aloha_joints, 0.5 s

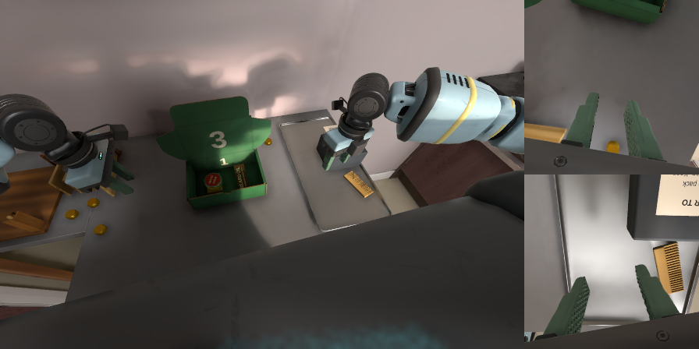R joints 96 62 -84 114 81 -86 40, 440 -307 912, 0 1 -100, 20 -98 -1, 52. L joints 102 53 -85 108 87 -81 -36, 485 241 946, 5 -15 -99, -100 -2 -5, 29. Torso joints 452. Base. Head -14 56. Camera 156 -18 1355, 55 -14 -83, -25 -97 0
[1.784, 0.934, -1.485, 1.877, 1.515, -1.411, -0.622, 0.27, 1.678, 1.078, -1.463, 1.982, 1.412, -1.502, 0.699, 0.47, 0.452, 0.000, 0.000, 0.000, -0.251, 0.970]

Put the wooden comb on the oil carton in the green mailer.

[1.784, 0.934, -1.485, 1.875, 1.516, -1.412, -0.624, 0.27, 1.645, 1.302, -1.442, 1.959, 1.447, -1.461, 0.394, 0.47, 0.452, 0.000, 0.000, 0.000, -0.250, 0.970]
